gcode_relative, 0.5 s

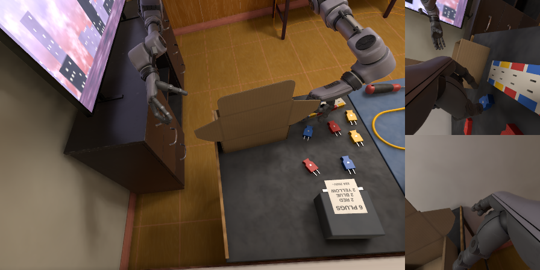R 407 -228 185, 40 75 -53, 89 -46 3, 96, tips 15 -12 123, 26 105 124, 5 106 125, -16 106 122, -40 102 103. L 455 224 55, 49 -29 -83, 29 94 -16, 17, tips 15 -24 124, 22 -69 126, 5 -44 74, -11 -40 66, -27 -38 59. Base. Camera 870 -55 700, -53 -15 -83, 5 98 -20

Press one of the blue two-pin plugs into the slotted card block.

T2 G91 G1 X1.6 Y-2.6 Z-4.8 A0.9 B-1.0 C-1.8 S17.2
